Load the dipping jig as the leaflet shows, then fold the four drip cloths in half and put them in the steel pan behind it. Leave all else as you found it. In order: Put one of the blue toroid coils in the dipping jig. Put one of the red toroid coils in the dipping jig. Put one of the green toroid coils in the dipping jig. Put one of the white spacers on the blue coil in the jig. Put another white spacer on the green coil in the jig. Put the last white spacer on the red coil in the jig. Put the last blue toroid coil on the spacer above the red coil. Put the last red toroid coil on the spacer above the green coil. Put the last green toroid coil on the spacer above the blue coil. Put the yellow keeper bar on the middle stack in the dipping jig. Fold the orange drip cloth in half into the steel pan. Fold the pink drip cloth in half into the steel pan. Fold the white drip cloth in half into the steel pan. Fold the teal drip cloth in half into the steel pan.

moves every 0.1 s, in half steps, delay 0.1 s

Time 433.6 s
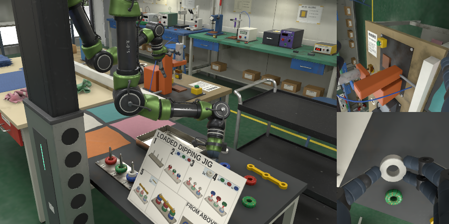C524 R543671499500600501522499598027t500477645i512522646m488520646e466594495 L506612670555567550451574455126t500575645i512426647m488426647e421589598

R424514586505512496500
R422514582505510496500
R420514581505510496500
R418514577507510497500
R413512573507510497500
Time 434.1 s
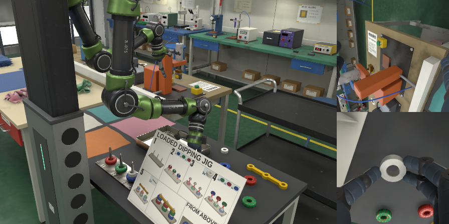C524 R527673517503600503529496596027t500477645i512522646m488520646e460593489 L506612671555567550451574455126t500575645i512426647m488426647e421589598

R409512568507510497500
R402508564507510497500
R400506557508510496500
R397504550507512497500
R393500543507512500500
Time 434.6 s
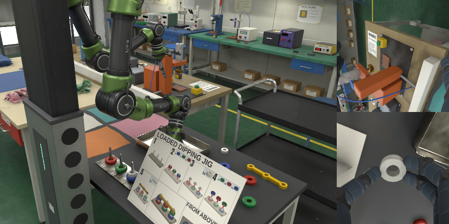C524 R508675531507600507536491593027t500477645i512522646m488520646e458592481 L506612671555567550451574455126t500575645i512426647m488426647e421589598

R390496536506514502500
R387490529506514502500
R386488521505514503500
R384484513504514505500
R385484505500514507500
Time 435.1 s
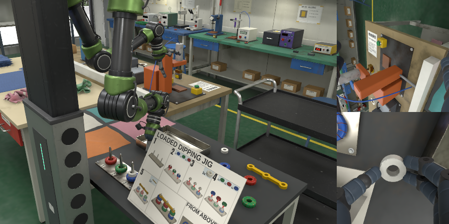C524 R486674537507599509544488589027t500477645i512522646m488520646e461591471 L506612671555567550451574455126t500575645i512426647m488426647e421589598

R386484504497514508500
R385484501493514510500
R384486500490512510500
R387488498489512509500
R403492499489508509500
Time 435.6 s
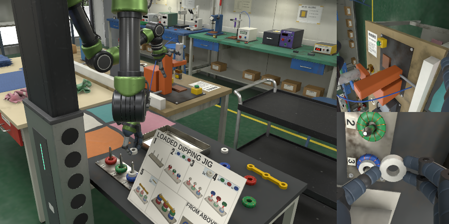C524 R462670538503600505553494585027t500477645i512522646m488520646e471590467 L506612671555567550451574455126t500575645i512426647m488426647e421589598

R425496499491506506500
R456498501494504505500
R477500501
hold
hold
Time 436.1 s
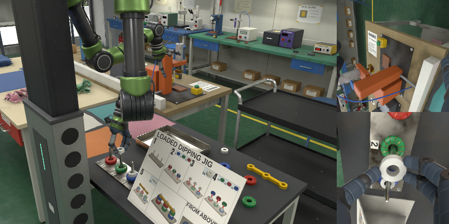C524 R450670538500600500556500583027t500477645i512522646m488520646e476591471 L506612671555567550451574455126t500575645i512426647m488426647e421589598

hold
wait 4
R499502497
R501506498
R501510498
R500512500501500498500
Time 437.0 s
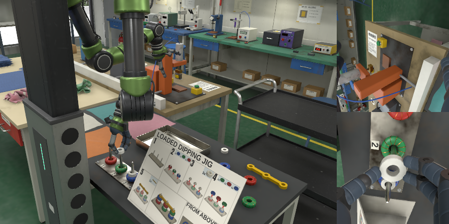C524 R450670538500600500556500583027t500477645i512522646m488520646e476591471 L506612671555567550451574455126t500575645i512426647m488426647e421589598

R500514500
R498514499
R498514499
R498514499
R498514499
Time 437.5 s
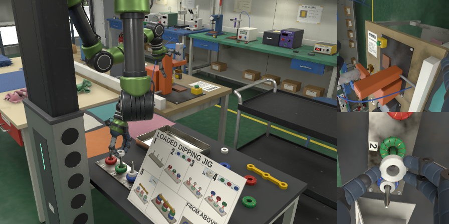C524 R451673538500600500556500583027t500477645i512522646m488520646e475591472 L506612671555567550451574455126t500575645i512426647m488426647e421589598

R498514499
R498516499
R498514499
R498514499
R499514497
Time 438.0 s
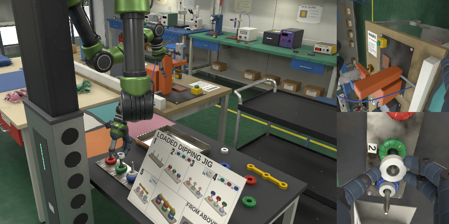C524 R450676538500600500556500583027t500477645i512522646m488520646e475591473 L506612671555567550451574455126t500575645i512426647m488426647e421589598

R499514497
R499514497
R498514499
R498516499
R498514499
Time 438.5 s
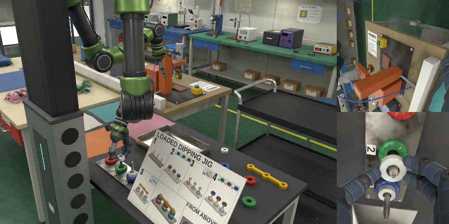C524 R451680538500600500556500583027t500477645i512522646m488520646e475592474 L506612671555567550451574455126t500575645i512426647m488426647e421589598

R500514500
R498514499
R498514499
R498514499
R498514499
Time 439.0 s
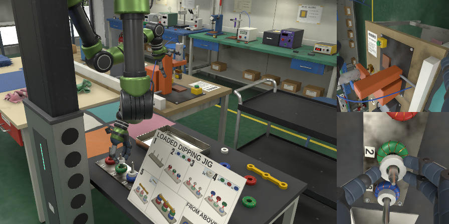C524 R451683538500600500556500583027t500477645i512522646m488520646e475592475 L506612671555567550451574455126t500575645i512426647m488426647e421589598

R498514499
R498514499
R498514499
R499514497
R498514499
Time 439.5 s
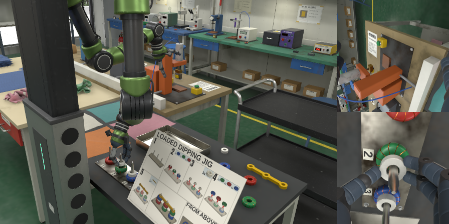C524 R450686538500600500556500583027t500477645i512522646m488520646e475592476 L506612671555567550451574455126t500575645i512426647m488426647e421589598

R498514499
R498514499
R500512500
R500510500
R498510499
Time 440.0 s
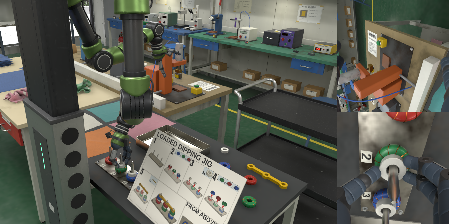C524 R451689538500600500556500583027t500477645i512521646m488520646e474592477 L506612671555567550451574455126t500575645i512426647m488426647e421589598

R498510499
R499498497
hold
hold
hold
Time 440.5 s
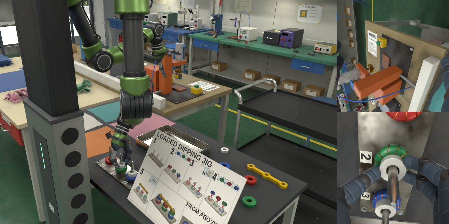C524 R451689538500600500556500583027t500477644i512521646m488520646e474592478 L506612671555567550451574455126t500575645i512426647m488426647e421589598

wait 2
Rt500505499i500495499m500496499
Rt500501500i500499500m500499500
R498500499t500499500i500501500m500501500
Rt500497500i500503500m500503500
Rt500496500i500504500m500504500
Rt500493500i500508500m500510500
Rt500489500i500512500m500514500
Rm500512500
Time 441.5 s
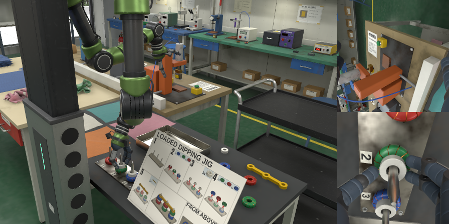C524 R451689538500600500556500583037t500471645i512526646m488525646e474592478 L506612671555567550451574455126t500575645i512426647m488426647e421589598

Rt500494501i500507500
hold
hold
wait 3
R498478499
R498456499
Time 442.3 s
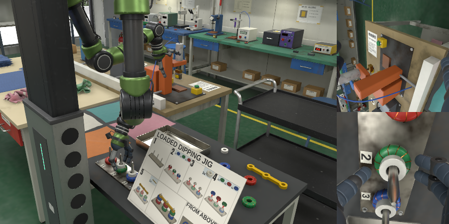C524 R451689538500600500556500583057t500462646i512537646m488536646e474592478 L506612671555567550451574455126t500575645i512426647m488426647e421589598

R498424499
R504408501502498501500
R529418508507490497500
R561444518512482496500
R588474527515474493500
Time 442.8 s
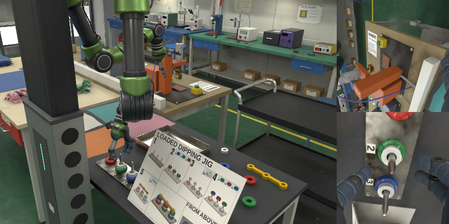C524 R452675538500600501555499584057t500462646i512537646m488536646e475591472 L506612671555567550451574455126t500575645i512426647m488426647e421589598

R604492536516470491500
R609504539514468490500
R611510540511466491500
R611512540507464493500
R614512540505464493500
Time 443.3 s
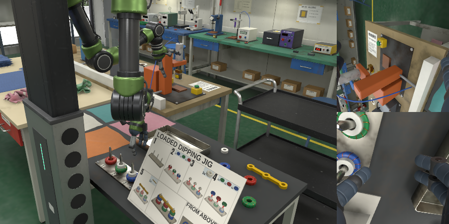C524 R472673546503599512536488592057t500462646i512537646m488536646e469591473 L506612671555567550451574455126t500575645i512426647m488426647e421589598

R616508539500464493500
R616504539497464493500
R615498541496464495500
R612492541495464497500
R612486541492466497500
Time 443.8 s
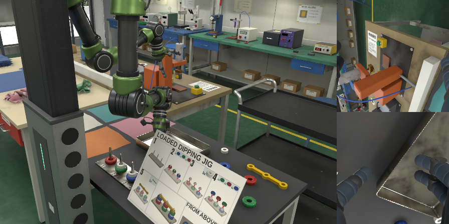C524 R495674554502599514511486598057t500462646i512537646m488536646e467594486 L506612671555567550451574455126t500575645i512426647m488426647e421589598

R612482541492466497500
R612478541492468497500
R611476543492468497500
R610474542491468499500
R610472542491468499500
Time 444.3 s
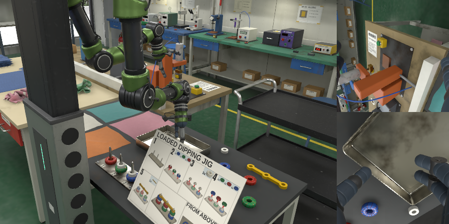C524 R519671563500600509488491599057t500462646i512537646m488536646e475594502 L506612671555567550451574455126t500575645i512426647m488426647e421589598

R610472542494468498500
R610474542494468498500
R608476541494468498500
R611476540494466498500
R611476540495466497500
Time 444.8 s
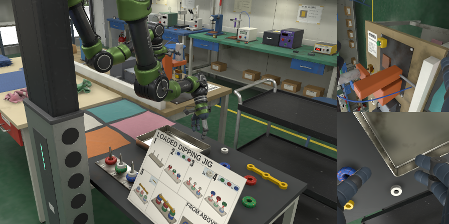C524 R542666572499600504465496594057t500462646i512537646m488536646e487590518 L506612671555567550451574455126t500575645i512426647m488426647e421589598

R612476541497466498500
R611476540497466498500
R605476538497466498500
R589478533498472496500
R569482523499478497500
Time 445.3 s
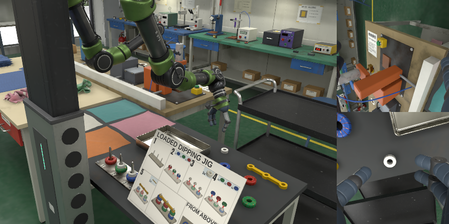C524 R565661581499600500443499582057t500462646i512537646m488536646e501582531 L506612671555567550451574455126t500575645i512426647m488426647e421589598

R541488514
R519492504
hold
hold
hold
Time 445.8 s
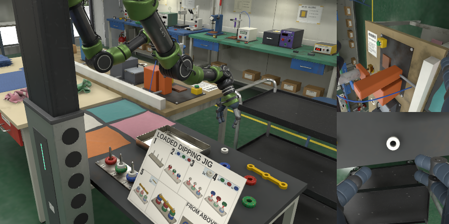C524 R574659584500600500435500576057t500462646i512537646m488536646e508577536 L506612671555567550451574455126t500575645i512426647m488426647e421589598

hold
hold
hold
R498506499e504504505 L498506499e503506502
R498518499e504516505 L498520499e503520502
R498536499e504532505 L498538499e503536502
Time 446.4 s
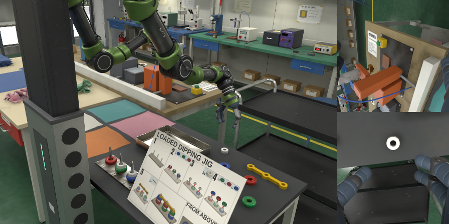C524 R574660584500600500436500576057t500462646i512537646m488536646e508577536 L506612671555567550451574455126t500575645i512426647m488426647e421589598

R498552499e505542506 L498552499e502548501
R498564499e507546507 L498562499e500554500
R498562499e505548506 L498562499e500554500
R497558498e505548506 L498560499e500554500
R497550498e502550504 L498550496e503552502
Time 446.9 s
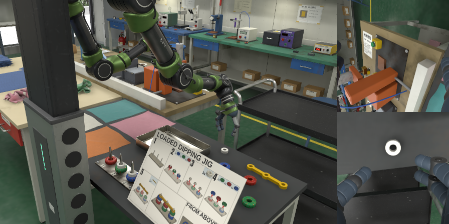C524 R574671584500600500436500576057t500462646i512537646m488536646e508586537 L506624671555567550451574455126t500575645i512426647m488426647e421598598

R497552498500498500500e504550505 L498550496e503552502
R498552499e504550505 L498550496e503552502
R498552499e504550505 L498552499e503552502
R498550499e503550502 L498550499e503552502
R499548497e503550502 L498548499e505552503
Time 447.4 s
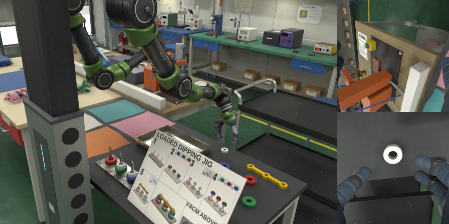C524 R574683584500600500435500576057t500462646i512537646m488536646e508597537 L506635670555567550451574455126t500575645i512426647m488426647e421609597

R499540497e500554500 L498540499e507550505
R499526497e500542500 L498526499e507538505
hold
hold
hold
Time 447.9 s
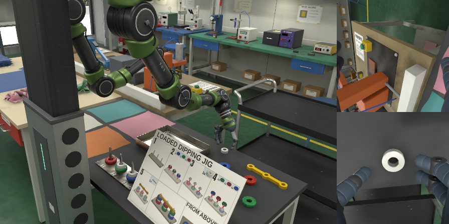C524 R574689584500600500435500576057t500462646i512537646m488536646e508607536 L506641671555567550451574455126t500575645i512426647m488426647e421619598

hold
R498500499
R498506499
R498510499
R497514498
R498514496500502500500
R499514497
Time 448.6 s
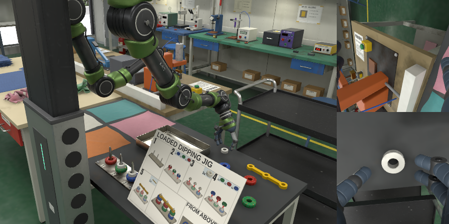C524 R574691584500600500435500576057t500462646i512537646m488536646e508606537 L506641671555567550451574455126t500575645i512426647m488426647e421619598

R499512497
R499512497
R498514499
R498514499
R498512499
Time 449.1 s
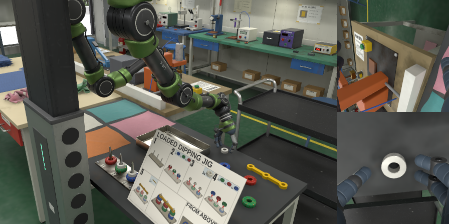C524 R574694584500600500436500577057t500462646i512537646m488536646e509605538 L506641671555567550451574455126t500575645i512426647m488426647e421619598

R498508496
hold
hold
hold
hold
hold
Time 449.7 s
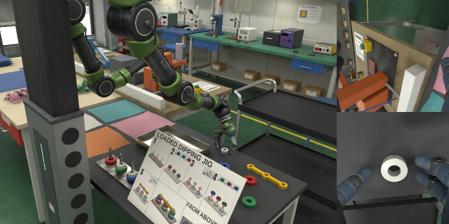C524 R575696584500600500436500576057t500462646i512537646m488536646e510604539 L506642671555567550451574455126t500575645i512426647m488426647e421619598

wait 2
Rt500505500i500495500m500495500
hold
Rt500505500i500495500
Rt500505500i500495500m500495500
Rt500506500i500495500m500495500
Rt500506500i500495500m500495500
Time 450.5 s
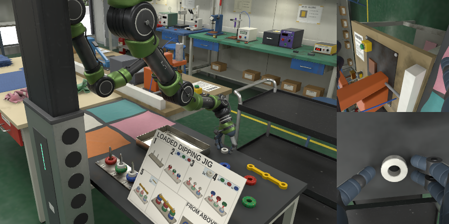C524 R574696584500600500436500576045t500469646i512531647m488531646e510604539 L506642671555567550451574455126t500575645i512426647m488426647e421619598

Rt500506500i500495500m500495500
Rt500506500i500495500m500495500
Rt500506500i500495500m500495500
Rt500506500i500495500m500495500
Rt500501499i500499500m500495500
